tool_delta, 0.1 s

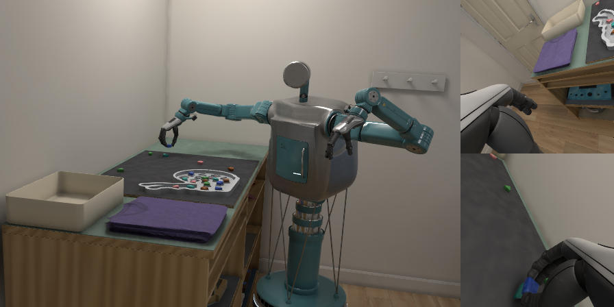R -286 475 2395, 0 100 0, -91 0 -41, 21, tips 15 29 124, 24 65 125, 7 65 125. L 401 326 1637, 0 100 0, 79 0 62, 96, tips 15 12 123, 21 -106 124, 4 -106 125. Base. Camera 1406, 1 21 98, 100 -5 0

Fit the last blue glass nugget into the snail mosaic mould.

R564508492500500469485t501504499i499498500m500498500 L500500500 B500500500
